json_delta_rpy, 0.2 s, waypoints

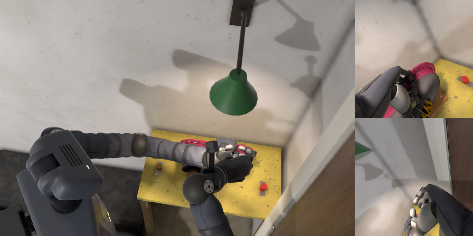R 512 -106 600, 46 72 -52, 82 -57 -6, 5, tips 18 33 106, 18 62 108, 6 44 74, -10 40 66, -21 39 59. L 637 19 215, 15 3 -99, -83 -54 -14, 0, tips 18 -38 106, 22 -50 108, 7 -45 63, -10 -41 57, -22 -41 52. Base. Camera 119 -448 1487, 28 47 -83, 87 -50 1

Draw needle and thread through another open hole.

{"right": {"position": {"x": -0.1, "y": -0.1, "z": 0.2}, "grip": 0.06, "thumb": {"thumb_x": -0.1, "thumb_y": 0.1, "thumb_z": 0.1}, "index": {"index_x": 0.4, "index_y": 0.1, "index_z": -0.6}, "middle": {"middle_x": 0.0, "middle_y": 0.1, "middle_z": 0.2}, "ring": {"ring_x": 0.0, "ring_y": 0.0, "ring_z": 0.6}, "little": {"little_x": 0.3, "little_y": 0.1, "little_z": 0.0}}, "left": {"position": {"x": -7.4, "y": -3.6, "z": 42.1}, "rotation": {"roll": -3.5, "pitch": -0.5, "yaw": 0.5}, "thumb": {"thumb_x": 0.0, "thumb_y": -8.0, "thumb_z": -4.0}, "index": {"index_x": -1.4, "index_y": 6.6, "index_z": -4.4}, "middle": {"middle_x": 0.0, "middle_y": -0.2, "middle_z": -0.3}, "ring": {"ring_x": -1.0, "ring_y": -1.0, "ring_z": -1.0}, "little": {"little_x": 0.6, "little_y": 0.7, "little_z": 0.5}}, "base": {"forward": 0.0, "left": 0.0, "turn_left": -0.1}}
